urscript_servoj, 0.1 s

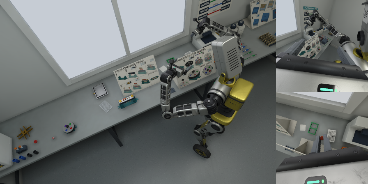R joints 81 66 -52 95 -105 92 24, 522 -394 365, 52 -1 -86, -1 -100 0, 11. L joints 71 38 -15 109 -56 82 -11, 345 98 560, -5 -97 -25, -100 5 3, 110. Torso joints 456. Base. Camera -74 913 1629, 43 -35 -83, -78 -60 -15
servoj([1.4095, 1.1553, -0.9002, 1.6579, -1.8381, 1.6067, 0.4156]) # right
rq_move(229) # right
servoj([1.2476, 0.6637, -0.2636, 1.8937, -0.9759, 1.4263, -0.1941]) # left
rq_move(0) # left
set_torso([0.456])
set_base([0.000, 0.000, 0.0000])

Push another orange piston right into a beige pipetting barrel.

servoj([1.4085, 1.1556, -0.8987, 1.6543, -1.8336, 1.6037, 0.4044]) # right
rq_move(254) # right
servoj([1.2471, 0.6643, -0.2629, 1.8930, -0.9747, 1.4279, -0.1951]) # left
set_base([0.019, 0.002, 0.1237])
